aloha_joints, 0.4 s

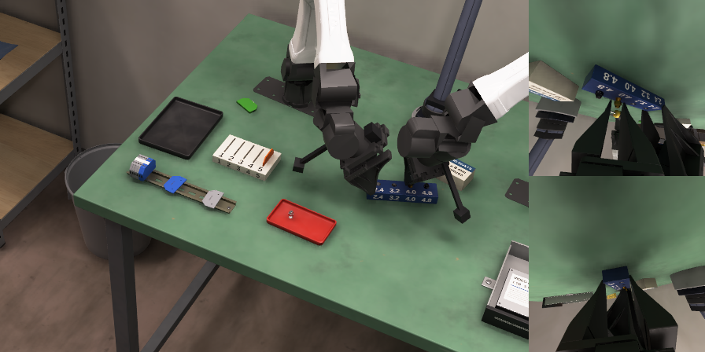R joints 39 9 122 39 46 -76, 246 -34 27, -35 62 -71, -87 -49 0, 40. L joints 47 1 126 42 50 -74, 200 38 38, -37 -54 -76, 82 -57 1, 18. Camera 1478 389 1204, -65 -35 -68, -52 85 6
[0.822, 0.015, 2.207, 0.730, 0.879, -1.290, 0.24, 0.687, 0.148, 2.136, 0.682, 0.799, -1.326, 0.53]

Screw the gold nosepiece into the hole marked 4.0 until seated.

[0.993, -0.284, 2.518, 0.229, 1.337, -0.298, 0.24, 0.687, 0.148, 2.136, 0.682, 0.799, -1.326, 0.40]
